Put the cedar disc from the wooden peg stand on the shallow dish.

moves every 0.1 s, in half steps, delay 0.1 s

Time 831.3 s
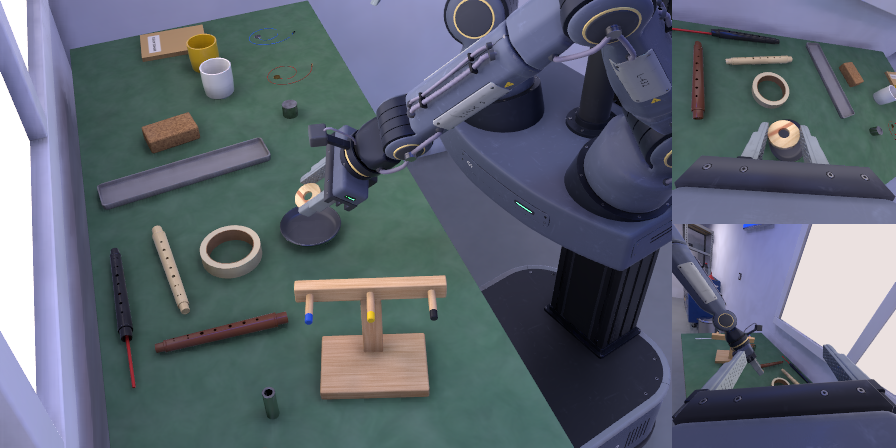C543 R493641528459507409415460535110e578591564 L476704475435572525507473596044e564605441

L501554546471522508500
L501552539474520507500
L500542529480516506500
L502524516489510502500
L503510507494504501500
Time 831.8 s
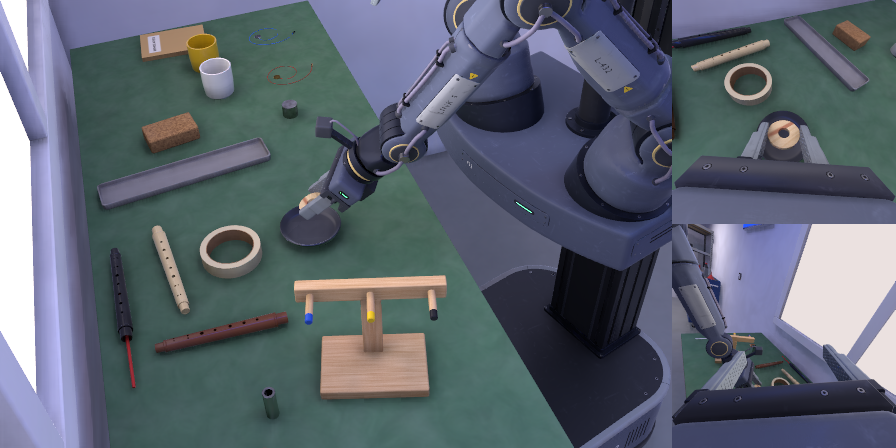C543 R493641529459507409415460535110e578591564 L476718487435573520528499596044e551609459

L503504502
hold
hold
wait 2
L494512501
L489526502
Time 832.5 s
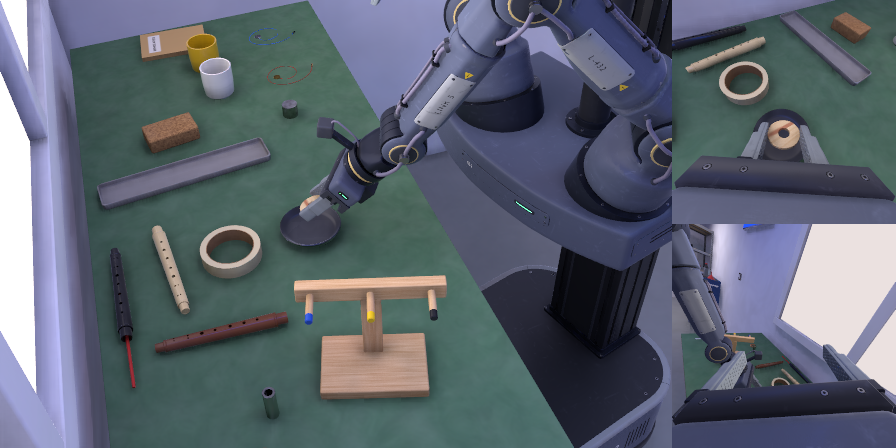C543 R493641528459507409415460535110e578591564 L476719488434573519528500596044e550610460

L488534504
L492532502
L497530501
L500524500
L502516501
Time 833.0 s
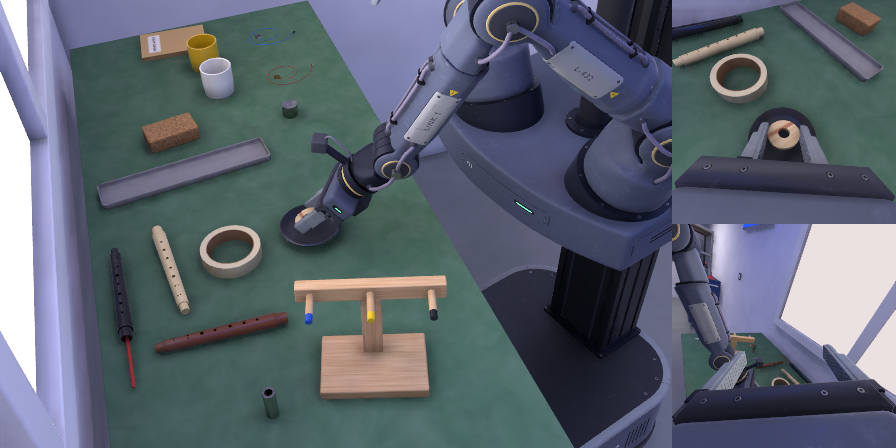C543 R493641528459507409415460535110e578591564 L473727488434573519528500596044e544616460

L500508500
hold
L503500499
hold
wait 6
L503498499500502500510
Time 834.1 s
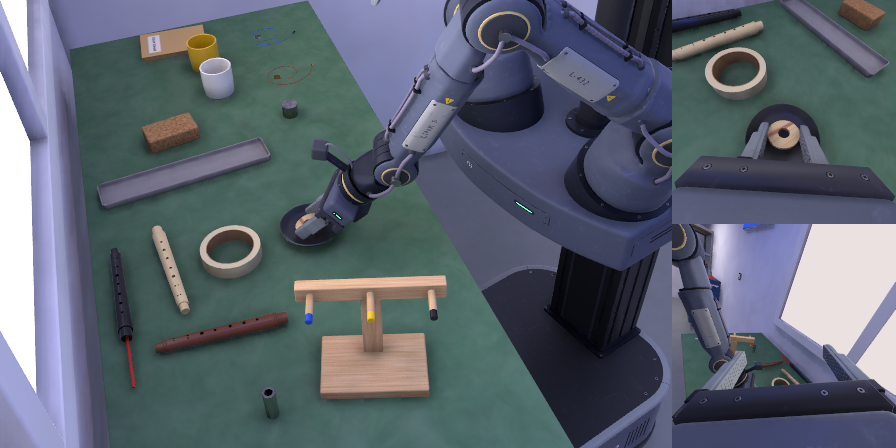C543 R493641528459507409415460535110e578591564 L473730488435573519528500596044e543618460

hold
L501498498
hold
hold
hold
L503494499
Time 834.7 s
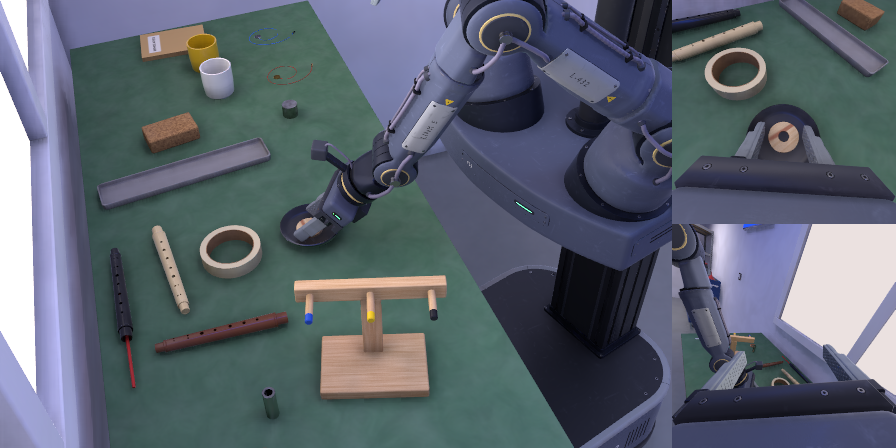C543 R493641528459507409415460535110e578591564 L473730488435573520529500596054e543618459

L504482500
L506462499500500500515
L511440498
L515420495500500500537
L520406494
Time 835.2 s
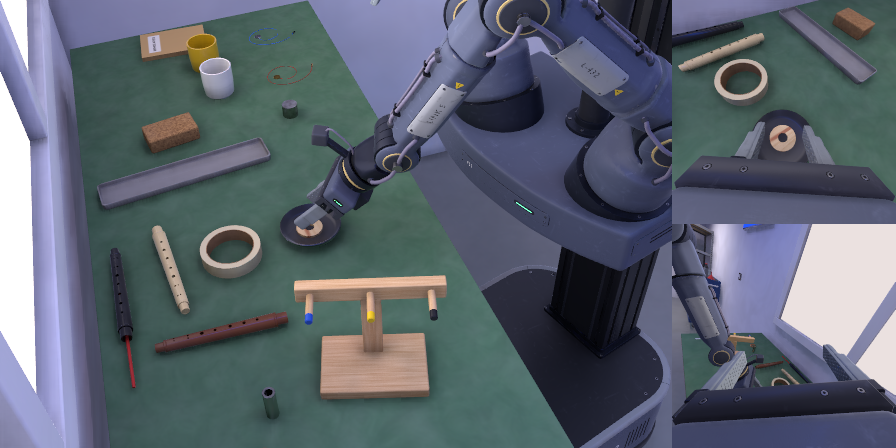C543 R493641528459507409415460535110e578591564 L474721488435573520529500596054e548612459

L520414494
L517436496
L510462499
L506484499
hold
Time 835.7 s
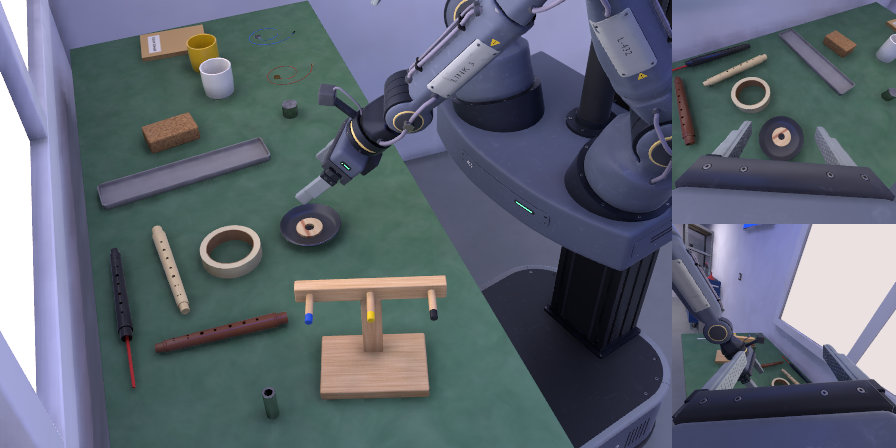C543 R493641528459507409415460535110e578591564 L478704487435573520529500596091e563600459

hold
L500498500
hold
hold
hold
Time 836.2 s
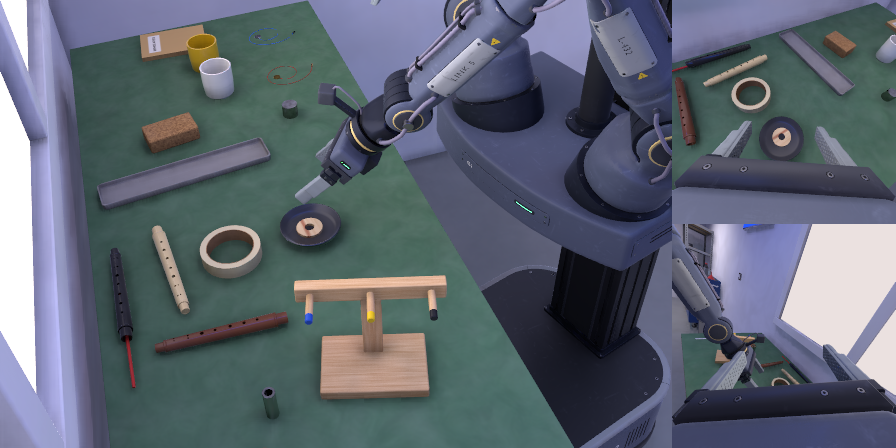C543 R493641528459507409415460535110e578591564 L478704487435573520529500596091e563600459

hold
hold
hold
hold
hold
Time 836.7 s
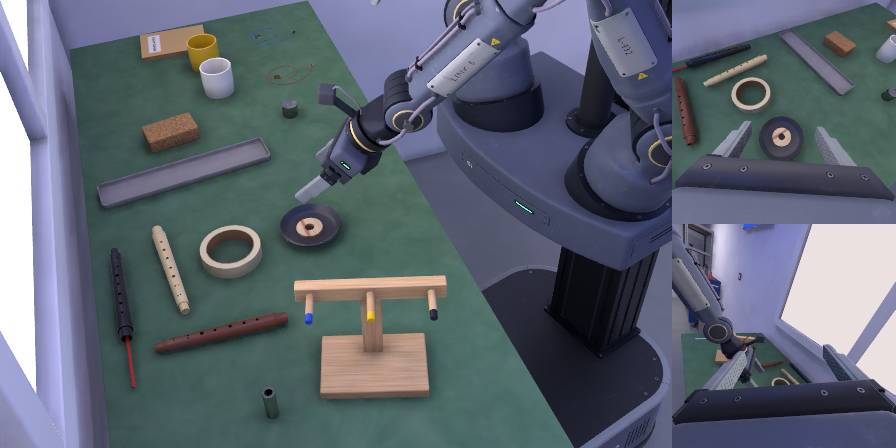C543 R493641528459507409415460535110e578591564 L478704487435573520529500596091e563600459

done
